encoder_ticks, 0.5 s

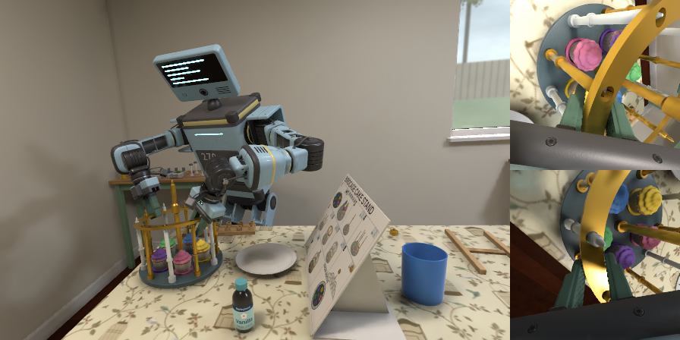R joints 102 14 -84 83 -94 72 -111, 518 50 161, 0 37 -93, 2 93 37, 26. L joints 93 57 -74 91 105 -70 -160, 536 264 153, 5 -52 -85, -15 -85 51, 23. Torso joints 434. Base. Camera 1071 851 470, -82 -55 -19, -54 84 -6
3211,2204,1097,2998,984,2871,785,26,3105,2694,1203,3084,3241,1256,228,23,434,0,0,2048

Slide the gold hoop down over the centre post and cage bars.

3210,2215,1090,3025,955,2853,800,0,3100,2705,1203,3101,3219,1275,224,0,434,0,0,2048
